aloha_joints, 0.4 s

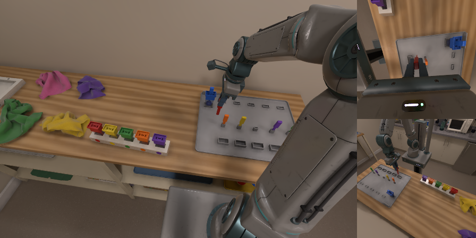R joints 27 14 35 114 1 53 -82, 480 62 1086, 0 16 -99, 100 -3 0, 11. Torso joints 568. Base. Camera -3 161 1572, 60 9 -79, 15 -99 0
[0.473, 0.249, 0.614, 1.992, 0.017, 0.925, -1.427, 0.10, 0.568, 0.000, 0.000, 0.000]

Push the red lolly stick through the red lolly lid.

[0.277, 0.261, 0.679, 1.987, -0.009, 0.895, -1.144, 0.00, 0.569, 0.000, 0.000, 0.000]
